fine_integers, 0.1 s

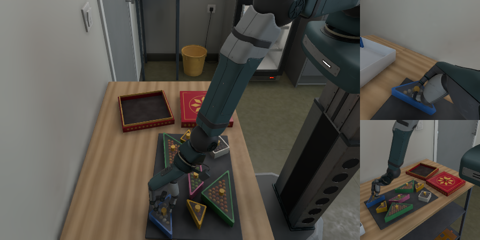R 613 327 892, 1 42 -91, 100 -3 -1, 4, tips 15 32 124, 16 58 125, 6 44 72. Base. Camera 604 692 1564, -6 -74 -67, -100 7 2
61336,32671,89245,-20142,-19438,-4402,362,1500,3239,12382,1586,5825,12492,640,4378,7197,0,0,0

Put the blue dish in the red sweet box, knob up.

61410,32582,89305,-19907,-20107,-4068,0,1519,3784,12224,1653,5342,12300,640,4378,6897,-14,0,0
